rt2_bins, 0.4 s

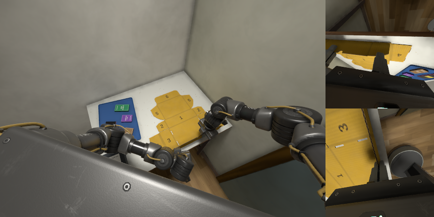R 506 -110 54, 2 2 -100, -73 -69 -2, 3. L 347 16 84, 51 16 -84, -42 90 -9, 0. Base. Head 18 56. Camera 117 22 827, 53 17 -83, 30 -95 0

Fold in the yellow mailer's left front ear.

0 128 128 128 127 130 128 254 150 145 105 128 128 128 252 128 128 128 128 128
